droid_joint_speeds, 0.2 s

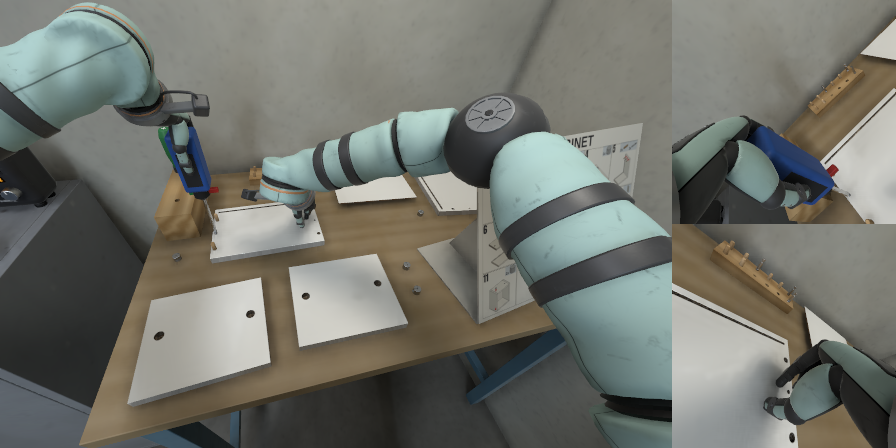R joints 117 31 -113 77 -124 77 -95, 636 -76 28, 2 0 -100, 86 -51 1, 8, tips 13 26 104, 13 55 105, 5 37 63. L joints 99 48 -58 83 96 -103 87, 637 117 200, 1 0 -100, -100 0 -1, 37, tips 13 -13 104, 17 -62 105, 3 -63 105. Torso joints 195. Base. Head -14 32. Camera 177 -21 440, 71 -21 -68, -24 -97 5

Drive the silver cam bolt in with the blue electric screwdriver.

[0.00, 0.00, 0.00, 0.00, 0.00, 0.00, 0.00, 0.82, 0.000, -0.005, 0.000, 0.000, 0.000, 0.000, 0.000, 0.000, 0.000, 0.12, -0.02, 0.02, -0.10, 0.11, -0.09, -0.03, 0.73, 0.000, 0.000, 0.000, 0.000, 0.000, 0.000, 0.000, 0.000, 0.000, 0.000, 0.000, 0.000, 0.00, 0.00, 0.00]
